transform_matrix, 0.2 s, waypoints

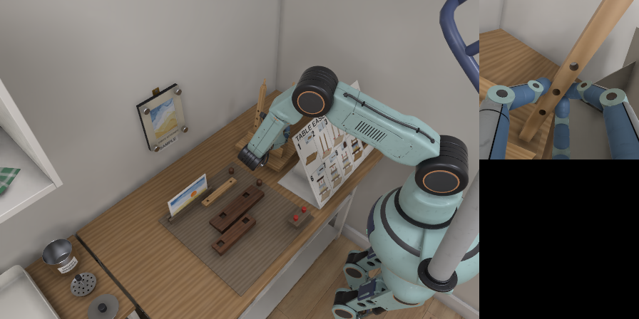R 474 -217 943, -12 -97 -21, -99 13 -2, 15, tips 0 -19 147, 10 10 144, -9 10 144. Base. Camera 185 776 1862, 30 -61 -73, -91 -42 -2
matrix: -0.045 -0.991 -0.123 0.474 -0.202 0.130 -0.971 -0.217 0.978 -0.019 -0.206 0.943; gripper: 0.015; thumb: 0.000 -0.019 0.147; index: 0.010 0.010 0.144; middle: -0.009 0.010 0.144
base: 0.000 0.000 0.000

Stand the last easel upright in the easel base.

matrix: -0.045 -0.991 -0.123 0.475 -0.202 0.129 -0.971 -0.216 0.978 -0.019 -0.206 0.937; gripper: 0.000; thumb: 0.000 -0.007 0.142; index: 0.006 0.003 0.141; middle: -0.004 0.002 0.141
